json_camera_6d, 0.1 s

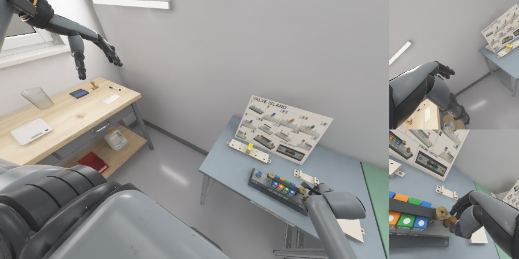R 527 307 586, 0 68 73, 81 -42 40, 17, tips 12 31 122, 25 66 124, 6 64 124, -13 41 63. L -295 -195 409, 0 68 73, -51 63 -58, 96, tips 17 13 122, 29 -106 123, 6 -107 125, -18 -107 121. Base. Camera 720, 0 -68 -74
{"right": {"position": [0.527, 0.307, 0.586], "rotation": [-0.580, -0.593, 0.559, 0.815, -0.424, 0.396], "gripper": 0.017, "thumb": [0.012, 0.031, 0.122], "index": [0.025, 0.066, 0.124], "middle": [0.006, 0.064, 0.124], "ring": [-0.013, 0.041, 0.063]}, "left": {"position": [-0.295, -0.195, 0.409], "rotation": [0.860, 0.374, -0.347, -0.510, 0.631, -0.584], "gripper": 0.096, "thumb": [0.017, 0.013, 0.122], "index": [0.029, -0.106, 0.123], "middle": [0.006, -0.107, 0.125], "ring": [-0.018, -0.107, 0.121]}, "base": [0.000, 0.000, 0.000]}

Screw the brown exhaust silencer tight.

{"right": {"position": [0.528, 0.308, 0.585], "rotation": [-0.889, -0.340, 0.307, 0.458, -0.651, 0.605], "gripper": 0.021, "thumb": [0.013, 0.030, 0.122], "index": [0.025, 0.066, 0.124], "middle": [0.006, 0.066, 0.123], "ring": [-0.013, 0.041, 0.063]}, "left": {"position": [-0.294, -0.194, 0.406], "rotation": [0.860, 0.376, -0.345, -0.510, 0.632, -0.583], "gripper": 0.096, "thumb": [0.017, 0.013, 0.122], "index": [0.029, -0.106, 0.123], "middle": [0.006, -0.107, 0.125], "ring": [-0.018, -0.107, 0.121]}, "base": [0.000, 0.000, 0.000]}
